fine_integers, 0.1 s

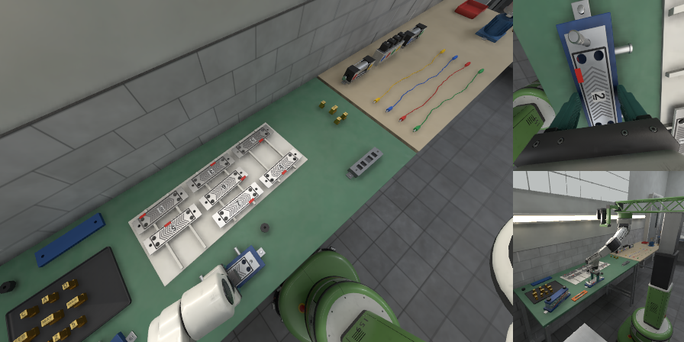R 469 280 883, 0 0 -100, 100 1 0, 66. Base. Head -37 66. Camera 490 159 1490, 33 -25 -91, -60 -80 0
46906,28019,88317,22125,22294,12,6623,0,0,0,-6481,11493

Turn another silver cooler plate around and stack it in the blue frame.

46915,28032,89886,22027,22391,10,7023,1,-3,-1,-6483,11490
